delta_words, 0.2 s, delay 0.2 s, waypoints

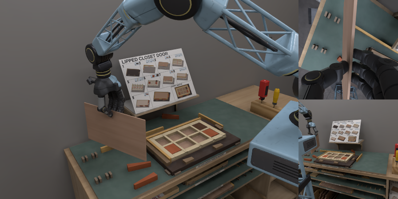R -190 475 972, 5 99 10, 55 -11 83, 0, tips 0 -9 174, 30 13 178, 0 13 178, -30 13 178. Base. Camera 1610, -2 40 92, 100 5 0

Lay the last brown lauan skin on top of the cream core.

R right 70 up 10 away 40 tipaway 2 ccw 14 tipright 1t500519490i500488495m500490496r500487495 B500500501
